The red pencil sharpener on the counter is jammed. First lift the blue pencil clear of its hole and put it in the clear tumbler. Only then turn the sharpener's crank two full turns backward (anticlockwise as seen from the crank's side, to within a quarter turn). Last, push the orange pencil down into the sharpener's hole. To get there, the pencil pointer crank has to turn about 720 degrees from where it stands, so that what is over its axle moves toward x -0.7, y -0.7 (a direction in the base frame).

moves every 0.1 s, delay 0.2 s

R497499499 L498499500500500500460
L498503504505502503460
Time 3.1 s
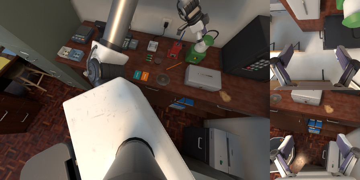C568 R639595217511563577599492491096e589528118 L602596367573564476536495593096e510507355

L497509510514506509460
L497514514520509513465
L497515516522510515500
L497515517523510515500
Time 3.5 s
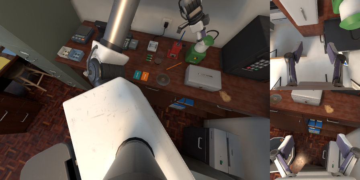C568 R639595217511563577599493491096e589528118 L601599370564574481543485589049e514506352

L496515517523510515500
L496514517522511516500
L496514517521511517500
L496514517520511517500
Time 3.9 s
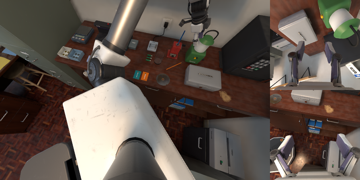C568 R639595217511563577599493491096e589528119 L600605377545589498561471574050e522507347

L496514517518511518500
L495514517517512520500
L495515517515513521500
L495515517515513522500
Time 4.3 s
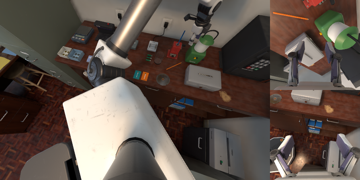C568 R639595217511563577599493491096e589528119 L599611384523596516578472555050e531512343

L495514517514512522500
L495514516514512522500
L495514516514513522500
L496511512511510517500
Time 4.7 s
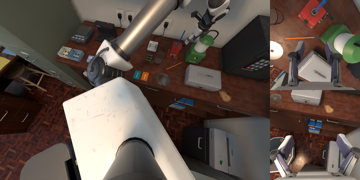C568 R639595217511563577599493491096e588528119 L598617391499595533593489536050e541521339

L497505506
hold
L497499500
hold
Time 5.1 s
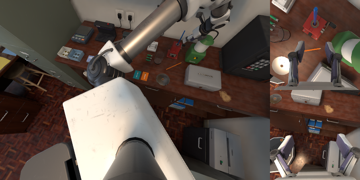C568 R638595217511563577599493492096e588528118 L597620394488590542596500527050e546527338

hold
hold
R498499499 L498500501
L497500501
hold
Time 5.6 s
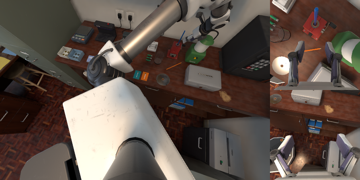C568 R639595217511563577599493492096e588528119 L598619394488590542596500527050e546527338

L497499500
hold
hold
L494507516500500500486
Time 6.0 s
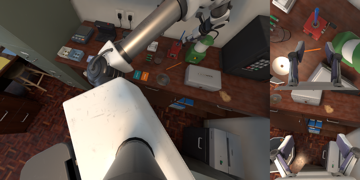C568 R639595217511563577599493492096e589528119 L597620394488590542596500527050e546527338

L490515532
L487521542
L488520540501501500500
L490515532
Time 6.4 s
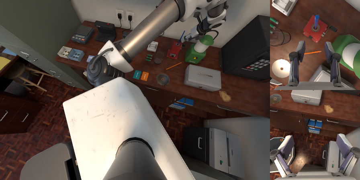C568 R639595218511563577599493491096e588528119 L595623402488590542596500527036e544533345

L492510522
L495504511
hold
hold
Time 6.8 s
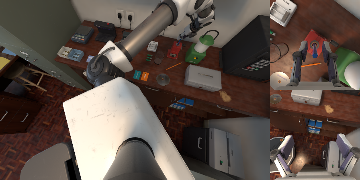C568 R639595217511563577599493492096e589528118 L592629413488590542596500526036e543540350

L498500500500500500464
hold
hold
hold
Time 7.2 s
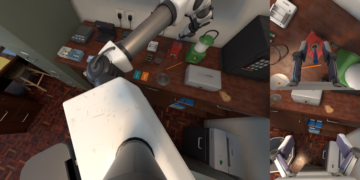C568 R639595217511563577599493492096e589528119 L592629414488590543597500526036e543540350

hold
hold
hold
hold
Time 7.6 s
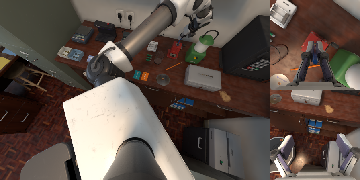C568 R639595217511563577599493492096e589528119 L592629414488590543597500526006e543540350

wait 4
L498498499
hold
hold
hold
L499485500
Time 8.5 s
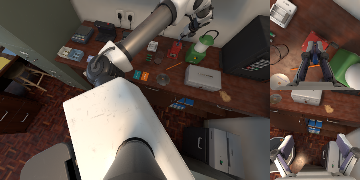C568 R639595217511563577599493492096e589528118 L592629413488590543597500526006e543539350

L499471500
L498461500
L496463499
L493468498499501500500
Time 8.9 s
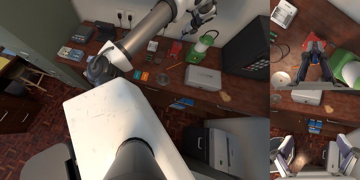C568 R639595217511563577599493492096e588528118 L592620413489590543597500526006e541534349

L487475495498504499500
L477485492497508498500
L467493487496512498500
L460501484496514497500
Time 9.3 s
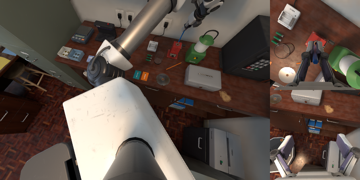C568 R639595217511563577599493492096e588528118 L587610412492591542598499520006e534522349

L459506483495515497500
L459511483495516496500
L461514484496517496500
L462517484497517496500
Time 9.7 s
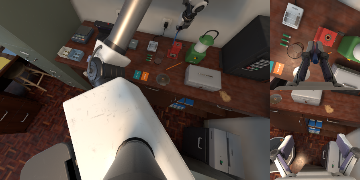C568 R639595217511563577599493492096e589528119 L572612405505593537600495499006e517511354

L462517483497516497500
L462517483496516496500
L465516484496515496500
L476511489498511498500
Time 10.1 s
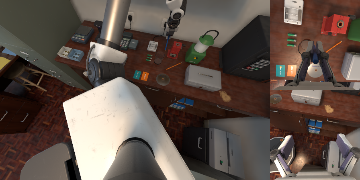C568 R639595217511563577599493492096e589528118 L558618398518593530597488477006e496510364

hold
hold
hold
hold
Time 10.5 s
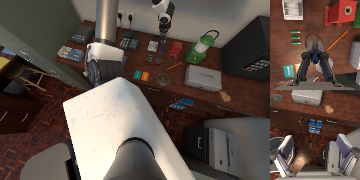C568 R639595217511563577599492492096e590528118 L553621396523594527594486468006e487514369

hold
hold
L497499500
hold
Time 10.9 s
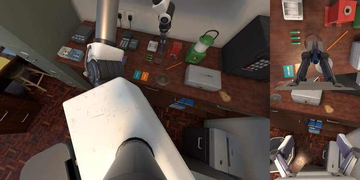C568 R639595217511563577599493492096e589528119 L552621396523594527594486468006e486514369

hold
L499499499
hold
hold
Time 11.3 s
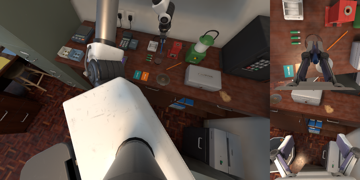C568 R639595217511563577599493492096e589528119 L552621396523594527594486468006e486514369

L499513499
L501527498
L502535497500500499500
L502534497
L501532497
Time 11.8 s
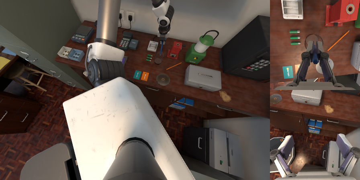C568 R639595217511563577599492491096e589528119 L553628395523594527594487468006e492517370

L500528497
L500521498
L499515498
L499508499
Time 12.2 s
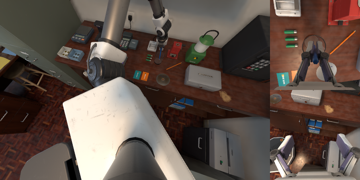C568 R639595217511563577599493491096e589528118 L554640394523594527594486468006e500524372

hold
hold
hold
hold
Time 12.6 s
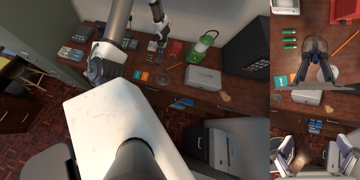C568 R639595217511563577599493492096e589528119 L554644394523593527594486468006e501525372

hold
L500500500
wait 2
L499499499
hold
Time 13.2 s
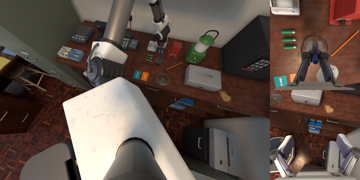C568 R639595217511563577599493492096e589528119 L554644394523593527594486468006e502525372

hold
L499500500500500500534
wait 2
L499499499
hold
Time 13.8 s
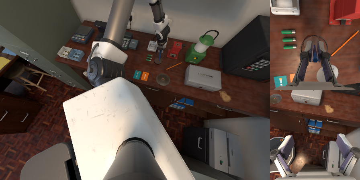C568 R639595217511563577599493492096e589528119 L554644394523594527594486468033e502525372

hold
hold
hold
L500484500500501500500
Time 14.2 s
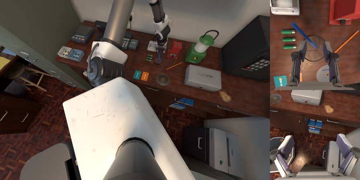C568 R639595217511563577599493492096e589528119 L554644394523593527594486468040e502525372

L502469501501502501500
L506464501502506502500
L511470502504510504500
L519480505506515506500
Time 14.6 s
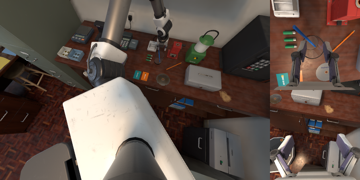C568 R639595217511563577599493492096e589528118 L556634395523593527593487464040e498519369

L526487507508519508500
L529493508509522509500
L530494508509523509500
L529496508509523509500
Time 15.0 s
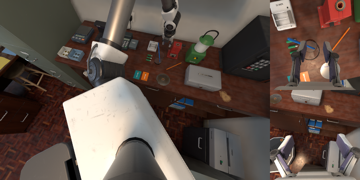C568 R639595217511563577599493491096e589527119 L565628397521593531582501442040e509515363

L530497508509524510500
L530498508509524510500
L530499508509523511500
L531499509509523511500
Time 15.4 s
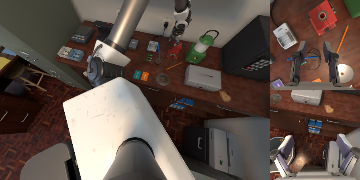C568 R639595217511563577599493491096e589528119 L578627401518592535558519421040e522518356

L531499509509523511500
L531501509509524511500
L530505509509524511500
L531510509508523511500
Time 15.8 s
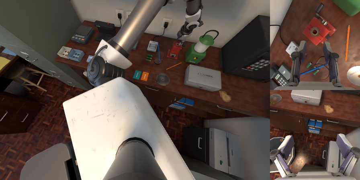C568 R639595217511563577599493491096e589528119 L591627404516590541526536410040e533524351

L531515509508522512500
L532520510508523513500
L530522509508522512500
L519515506506514507500
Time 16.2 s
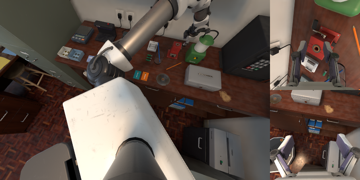C568 R639595217511563577599493491096e589528119 L604633408514588545490547412040e544537348

L507506503
hold
hold
hold
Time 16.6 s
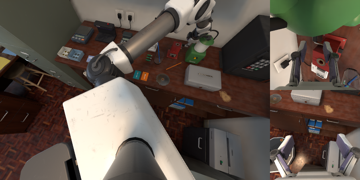C568 R639595217511563577599493492096e588528118 L609637409514587548476550417040e547545347

hold
hold
L497500501
hold
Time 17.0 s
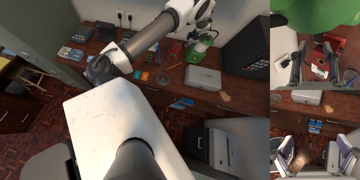C568 R639595217511563577599493492096e588528119 L609637409514586548476550417040e547545347

hold
hold
hold
L501513507
L502525513
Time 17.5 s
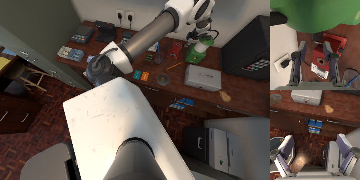C568 R639595217511563577599493492096e589528119 L609637409514586548476550417040e547545347

L503533517
L503531517500501500500
L502526514
L501518510
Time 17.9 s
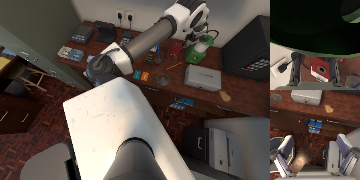C568 R639595217511563577599493491096e588528119 L611647415514587548476550417040e549560350

L499509505
hold
hold
L499499499500500500474
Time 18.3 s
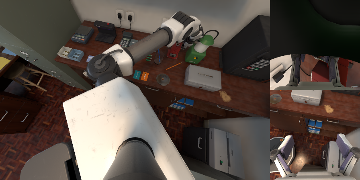C568 R639595217511563577599493491096e588528118 L611654418514587548476550417040e548568350

hold
hold
hold
L497499500
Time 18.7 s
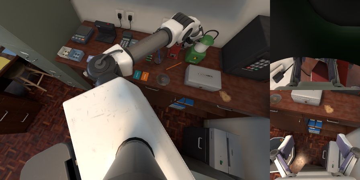C568 R639595217511563577599493492096e588528118 L612654418514587548475550417018e549568350

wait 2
L497488498
L496477495
L494471488
R496498497 L492474482500499500507
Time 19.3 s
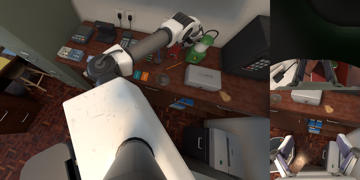C568 R638595217511563577599493492096e588528118 L611651417514587548475550417017e548563350

L491481476
L490488473
L489497471499500499500
L490505472
